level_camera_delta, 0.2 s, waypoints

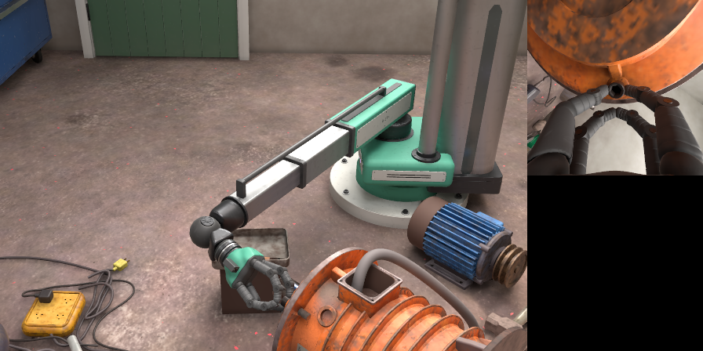R 25 891 985, 67 21 -71, 54 -79 28, 17, tips 19 -14 146, 18 18 145, -18 5 143, -18 -4 143. Camera 1184, 0 51 86, 100 1 0

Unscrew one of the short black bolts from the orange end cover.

R504496504467491531485t500524488i500469484m500476485r500524485
